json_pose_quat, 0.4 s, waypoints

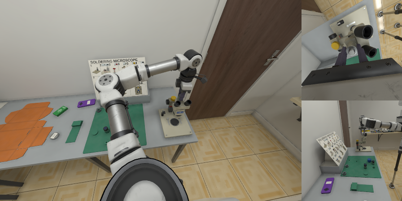R 659 -244 266, 0 0 -100, -98 19 0, 31. Base. Camera 250 -10 677, 69 -9 -71, -13 -99 0
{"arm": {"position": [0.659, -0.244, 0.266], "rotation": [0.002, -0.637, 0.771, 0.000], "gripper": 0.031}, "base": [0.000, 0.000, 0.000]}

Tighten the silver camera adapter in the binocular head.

{"arm": {"position": [0.659, -0.244, 0.263], "rotation": [0.002, -0.230, 0.973, -0.001], "gripper": 0.023}}
